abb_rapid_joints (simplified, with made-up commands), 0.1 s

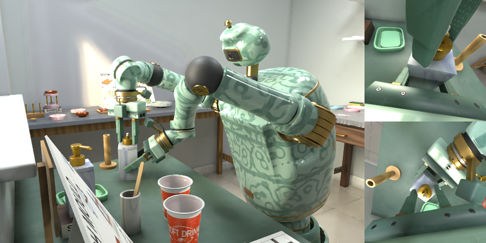R joints 132 18 -96 85 -108 114 -16, 571 -59 927, 1 -1 -100, -71 70 -1, 43. L joints 138 -4 -122 114 -161 86 -78, 574 -60 841, 83 -15 -54, -18 -98 0, 58. Torso joints 128. Base. Camera 712 852 1171, -32 -92 -20, -94 33 0
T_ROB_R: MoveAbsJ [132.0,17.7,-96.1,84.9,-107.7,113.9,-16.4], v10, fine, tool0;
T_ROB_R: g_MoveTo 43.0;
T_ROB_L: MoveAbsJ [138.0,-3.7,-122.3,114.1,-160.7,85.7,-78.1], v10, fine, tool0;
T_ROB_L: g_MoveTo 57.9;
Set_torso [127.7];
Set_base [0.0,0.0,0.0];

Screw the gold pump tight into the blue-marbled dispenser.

T_ROB_R: MoveAbsJ [133.1,17.8,-97.9,84.8,-105.0,111.7,-44.0], v80, fine, tool0;
T_ROB_L: MoveAbsJ [137.9,-3.7,-122.4,114.1,-160.9,85.7,-78.0], v10, fine, tool0;
T_ROB_L: g_MoveTo 47.4;
Set_base [0.2,-0.1,0.0];
